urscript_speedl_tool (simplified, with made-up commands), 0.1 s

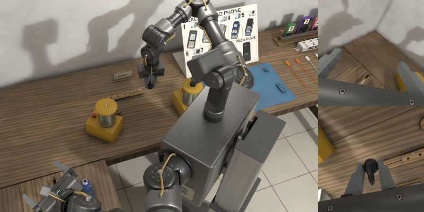R 43 1291 1190, 0 100 0, -97 0 -23, 26. L -261 992 528, -67 40 63, 60 -21 77, 110. Base. Camera 1405, 5 77 64, 100 -7 0

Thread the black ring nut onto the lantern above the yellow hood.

right: speedl(in_tool([0.099, 0.179, -0.117, 0.00, 0.00, -0.26]), a=5)
right: rq_move(213)
left: speedl(in_tool([0.000, 0.000, 0.000, 0.00, 0.00, 0.00]), a=5)
left: rq_move(0)
set_base([0.000, 0.000, 0.00])
